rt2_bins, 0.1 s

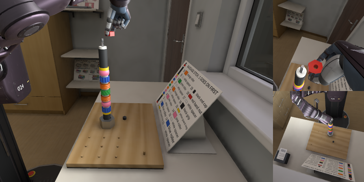R 464 -45 425, -35 17 -92, 43 90 0, 18, tips 13 18 105, 12 59 105, 5 38 54, -8 35 48, -18 35 44. Base. Camera 450 -653 472, 17 90 -41, 98 -17 2

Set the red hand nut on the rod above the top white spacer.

0 122 131 128 128 128 128 248 128 128 128 128 128 128 128 128 128 128 128 128 128 128 128 128 128 128
